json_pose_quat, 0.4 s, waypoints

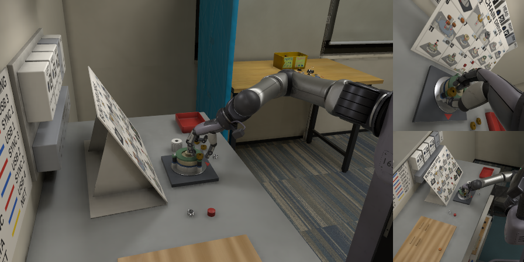R 390 -407 78, 8 -8 -99, 68 -72 11, 27, tips 12 19 105, 20 59 105, 5 59 105, -9 34 55. Base. Camera 872 263 546, -51 -74 -43, -83 56 4
{"arm": {"position": [0.390, -0.407, 0.078], "rotation": [0.052, 0.928, 0.367, 0.021], "gripper": 0.027, "thumb": [0.012, 0.019, 0.105], "index": [0.020, 0.059, 0.105], "middle": [0.005, 0.059, 0.105], "ring": [-0.009, 0.034, 0.055]}, "base": [0.000, 0.000, 0.000]}

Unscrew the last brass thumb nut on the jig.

{"arm": {"position": [0.391, -0.408, 0.072], "rotation": [0.060, 0.983, 0.174, 0.009]}}
